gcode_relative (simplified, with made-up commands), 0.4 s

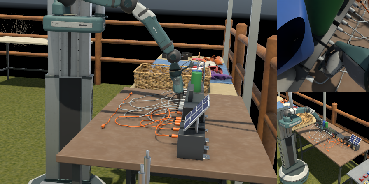R 122 642 28, -56 31 -77, 78 -13 -61, 0, tips 17 39 105, 19 59 108, 6 45 63. Base. Camera 2230 357 498, -98 2 -21, 1 100 4

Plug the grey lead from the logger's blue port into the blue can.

G91 G1 X-0.2 Y-15.0 Z-1.7 A-0.3 B0.1 C-0.3 S6.3
M100 (thumb) -3.5 -23.4 11.7
M100 (index) -3.8 22.0 10.7
M100 (middle) 0.0 -0.5 1.5
M100 (base) -0.2 0.0 0.0
